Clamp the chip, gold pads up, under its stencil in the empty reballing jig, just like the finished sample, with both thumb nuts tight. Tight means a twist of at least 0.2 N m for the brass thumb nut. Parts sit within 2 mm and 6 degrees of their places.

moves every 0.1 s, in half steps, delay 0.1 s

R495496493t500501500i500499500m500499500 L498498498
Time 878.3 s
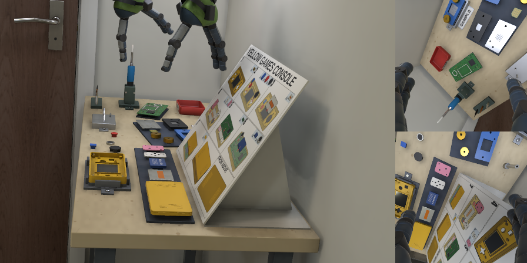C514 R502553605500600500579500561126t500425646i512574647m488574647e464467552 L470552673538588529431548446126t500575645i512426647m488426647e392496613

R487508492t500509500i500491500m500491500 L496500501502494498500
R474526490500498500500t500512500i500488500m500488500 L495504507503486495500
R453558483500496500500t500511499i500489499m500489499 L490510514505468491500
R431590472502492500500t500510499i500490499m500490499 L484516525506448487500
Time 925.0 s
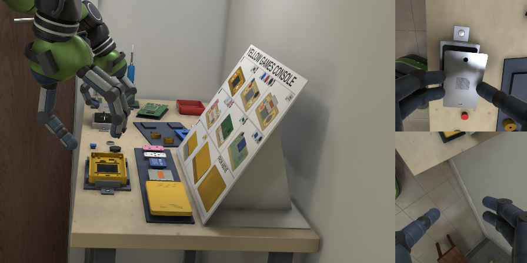C514 R468559473545589501587456479059t500462645i512538647m488538647e372507468 L448595660501600500599499515037t500527629i512473630m488473630e397507584

hold
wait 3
L498500498
L498502500
L498504500
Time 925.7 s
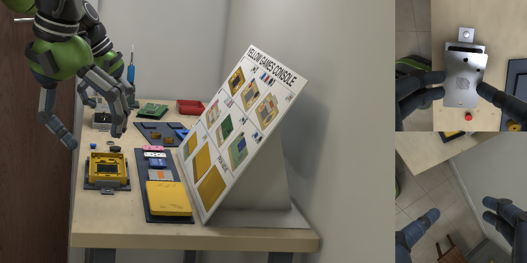C514 R468559473545589501587456479059t500462645i512538647m488538647e372507468 L447596660500600500599500515037t500527629i512473630m488473630e397507584

L498508500
L496510499
L496512499
L498512498
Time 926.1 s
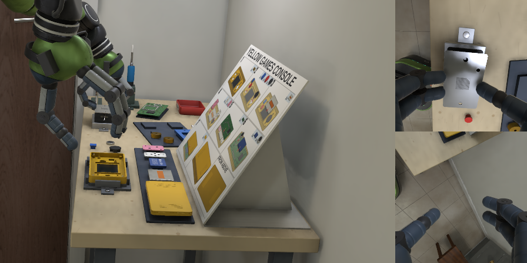C514 R468559473545589501587456479059t500462645i512538647m488538647e372507468 L447597660500600500599500515037t500527629i512473630m488473630e397507585

L498512498
L498514498
L498514498
L498514500
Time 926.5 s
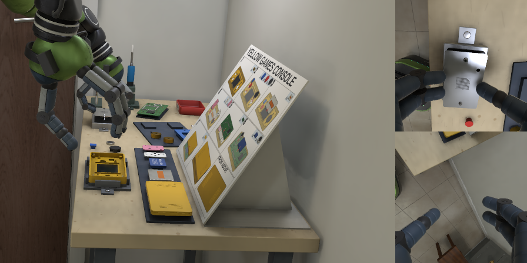C514 R468559473545589501587456479059t500462645i512538647m488538647e372507468 L447599660500600500599500515037t500527629i512473630m488473630e398507586

L498512500
L498510500
hold
hold
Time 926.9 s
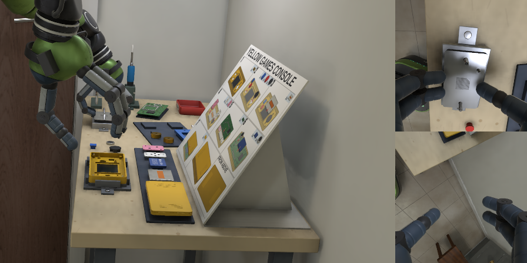C514 R468559473545589501587456479059t500462645i512538647m488538647e372507468 L447601660500600500599500515037t500527628i512473630m488473630e398507587

hold
hold
L498502498500502502500
Li500501500
Lt500502500i500498500m500498500
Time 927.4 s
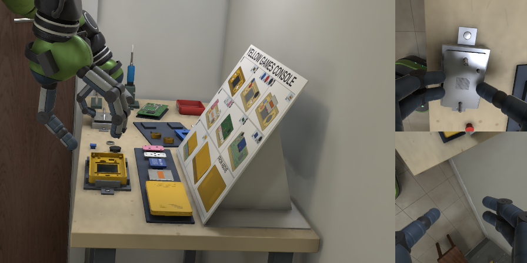C514 R468559473545589501587456479059t500462645i512538647m488538647e372507468 L447601660500600500599500515037t500527628i512473630m488473630e398507587

Lt500503500i500497500m500497500
Lt500504500i500496500m500496500
L498500498t500504501
Lt500504501
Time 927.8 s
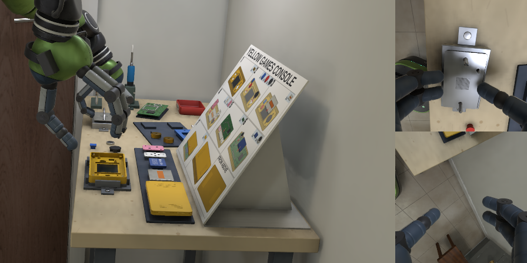C514 R468559473545589501587456479059t500462645i512538647m488538647e372507468 L447602660500600500599500514044t500530628i512470630m488469630e398507587

Li500499500m500499500
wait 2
L498486498t500501501i500499500
L500472498500498498500
L511456494
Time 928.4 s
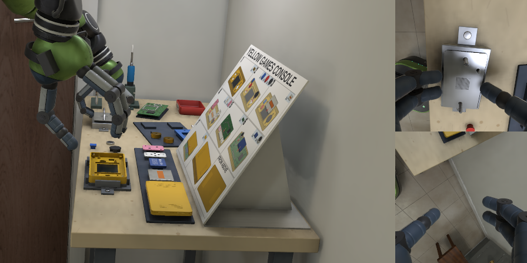C514 R468559473545589501587456479059t500462645i512538647m488538647e372507468 L447601660499600500599501514047t500533629i512469630m488469630e398507586

L530448487500496498500
L565458474500494500500
L595476461500492500500
L622490453500490500500
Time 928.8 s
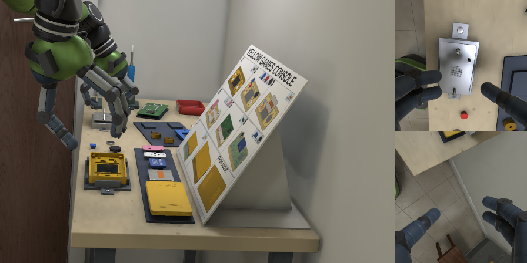C514 R468559473545589501587456479059t500462645i512538647m488538647e372507468 L453594658500600500599500517048t500533629i512468630m488469630e398507584

L634496449500488498500
L638498447500488498500
L640498446500488498500
L638498447500488498500
